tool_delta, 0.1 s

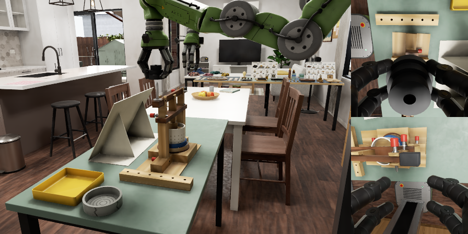R 69 94 1237, -9 97 -24, 33 26 91, 45, tips 18 -30 147, 18 30 147, -18 30 147, -18 -30 146. L -69 98 929, 1 100 0, -95 1 32, 37, tips 19 26 145, 18 -27 146, -18 -26 145, -18 26 145. Base. Camera 479, 0 26 96, 100 2 0

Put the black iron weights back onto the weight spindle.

R500500500500500500499t500499500i500500500m500500500r500500500 L488505500500500502485t500475490i500535485m500534485r500465485 B500500500
